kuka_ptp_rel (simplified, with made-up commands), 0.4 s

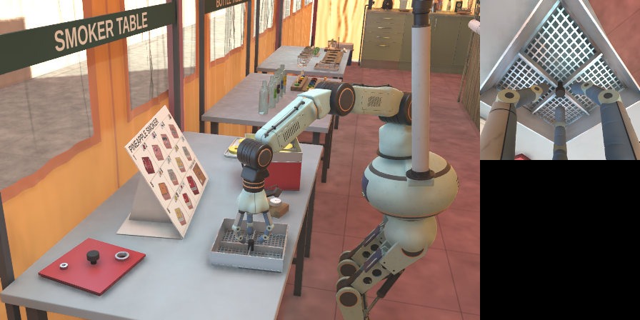R joints -54 66 43 -7 67 -52, 382 568 50, 0 1 -100, -33 95 1, 42, tips 0 -29 146, 25 14 147, -25 15 146. Torso joints 270. Base. Camera 149 1821 785, 20 -91 -37, -97 -22 2

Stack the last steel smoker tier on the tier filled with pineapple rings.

PTP_REL {A1 0.10, A2 1.04, A3 -0.36, A4 -0.02, A5 -0.68, A6 -0.01}
GRIP(28.2)
SET_thumb({thumb_x 0.0, thumb_y 6.1, thumb_z 0.0})
SET_index({index_x -6.0, index_y -3.2, index_z 0.0})
SET_middle({middle_x 5.7, middle_y -4.0, middle_z 0.0})
